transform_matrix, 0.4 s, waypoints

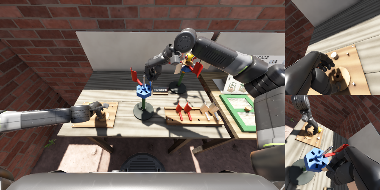R 459 -48 281, 0 1 -100, 32 95 1, 6, tips 17 34 124, 21 56 126, 4 54 125, -12 52 121, -27 51 109. L 380 270 54, 3 -9 -100, -94 -33 0, 46, tips 15 -16 124, 21 -77 125, 4 -77 126, -12 -78 122, -28 -80 109. Base. Head 0 50. Camera 70 1 612, 64 0 -77, 0 -100 0
right matrix: -0.948 0.317 0.002 0.459 0.317 0.948 0.008 -0.048 0.000 0.008 -1.000 0.281; gripper: 0.006; thumb: 0.017 0.034 0.124; index: 0.021 0.056 0.126; middle: 0.004 0.054 0.125; ring: -0.012 0.052 0.121; little: -0.027 0.051 0.109
left matrix: 0.329 -0.944 0.027 0.380 -0.940 -0.330 -0.085 0.270 0.090 0.003 -0.996 0.054; gripper: 0.046; thumb: 0.015 -0.016 0.124; index: 0.021 -0.077 0.125; middle: 0.004 -0.077 0.126; ring: -0.012 -0.078 0.122; little: -0.028 -0.080 0.109
base: 0.000 0.000 0.000
head: 0.000 0.871

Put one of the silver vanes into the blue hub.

right matrix: -0.927 0.374 0.010 0.461 0.374 0.927 0.015 -0.025 -0.004 0.017 -1.000 0.275; gripper: 0.000; thumb: 0.017 0.068 0.108; index: 0.019 0.032 0.115; middle: 0.005 0.045 0.120; ring: -0.011 0.048 0.120; little: -0.028 0.050 0.108
left matrix: 0.328 -0.944 0.028 0.379 -0.940 -0.330 -0.086 0.270 0.090 0.002 -0.996 0.054; index: 0.021 -0.078 0.125; middle: 0.003 -0.077 0.125
